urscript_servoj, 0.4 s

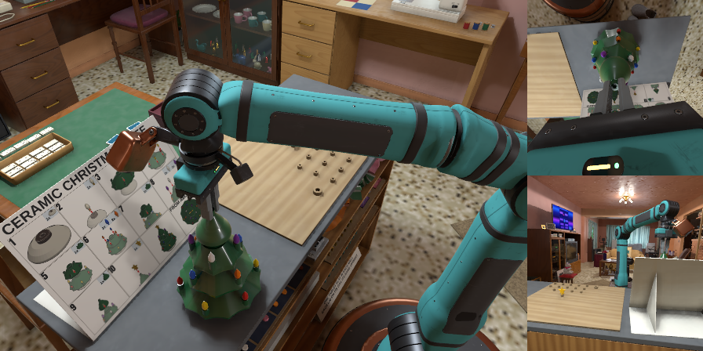R joints -20 -9 92 0 97 20, 526 170 269, 0 0 -100, 0 100 0, 13. Camera 227 590 812, 31 -67 -67, -91 -41 -1
servoj([-0.3511, -0.1521, 1.6038, -0.0035, 1.6892, 0.3487])
rq_move(226)

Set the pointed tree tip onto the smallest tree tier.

servoj([-0.3489, -0.1531, 1.6225, -0.0036, 1.6716, 0.3465])
rq_move(236)
